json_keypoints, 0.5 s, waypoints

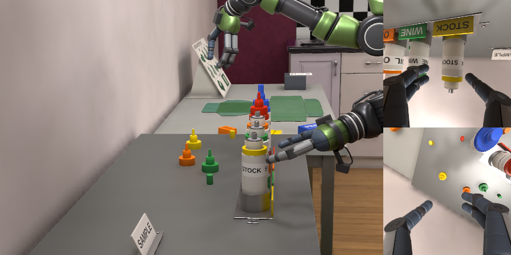R 566 -329 281, 31 -7 -95, -56 79 -24, 55, tips 0 -37 145, 12 36 146, -12 36 146. L 387 121 131, 87 -28 -41, 32 95 2, 69, tips 0 44 146, 12 -42 147, -12 -42 146. Base. Camera 394 1327 483, 15 -96 -23, -99 -14 -3
{"right": {"points": [529.5, -321.3, 394.9, 587.7, -359.2, 290.0, 545.1, -299.7, 271.9], "thumb": [0.0, -36.9, 145.1], "index": [11.5, 35.5, 146.5], "middle": [-11.5, 35.7, 146.4]}, "left": {"points": [283.4, 154.7, 180.0, 401.6, 163.1, 131.3, 373.2, 78.5, 129.8], "thumb": [0.0, 44.0, 145.7], "index": [11.5, -42.5, 146.7], "middle": [-11.5, -42.3, 146.4]}, "base": [0.0, 0.0, 0.000]}

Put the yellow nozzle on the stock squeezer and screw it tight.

{"right": {"points": [649.5, -380.3, 269.1, 681.7, -398.1, 148.8, 616.5, -360.2, 149.4], "thumb": [0.0, -37.4, 145.1], "index": [11.5, 35.4, 146.4], "middle": [-11.5, 35.6, 146.5]}, "left": {"points": [328.8, 150.5, 146.9, 448.1, 165.3, 102.5, 425.0, 78.5, 102.2], "thumb": [0.0, 44.3, 145.7], "index": [11.5, -42.7, 146.7], "middle": [-11.5, -42.1, 146.3]}, "base": [-0.1, 0.2, 0.000]}
